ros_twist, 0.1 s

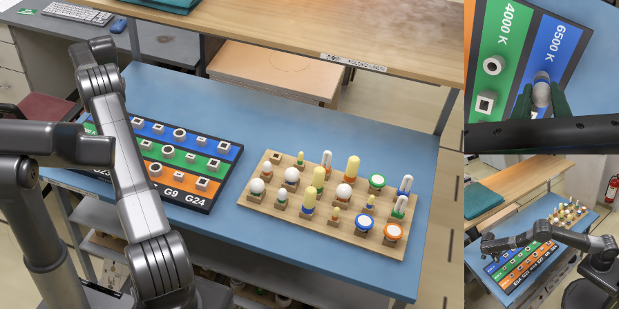R 634 475 935, 0 0 -100, 91 42 0, 25. Base. Camera -411 -335 1997, 66 25 -71, 36 -93 1

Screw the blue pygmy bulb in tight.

twist: {linear: {x: 0.000, y: 0.000, z: 0.000}, angular: {x: -0.01, y: 0.01, z: -0.34}}
gripper: {position: 0.017}
cmd_vel: {linear: {x: 0.000, y: 0.000}, angular: {z: 0.00}}
